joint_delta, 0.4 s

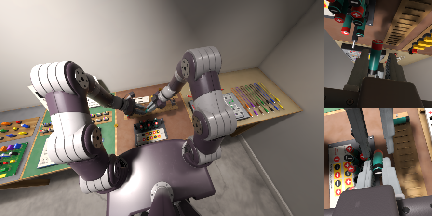R joints -4 16 29 111 69 47 -146, 379 -15 150, -2 68 -73, 100 2 -1, 17. L joints -1 26 17 119 73 47 25, 382 28 140, 1 -71 -71, 100 0 0, 30. Torso joints 735. Base. Camera 10 -15 746, 51 -11 -85, -22 -98 0

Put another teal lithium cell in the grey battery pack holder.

R352454405605265319836496 L547504490452358472359500 B500500500
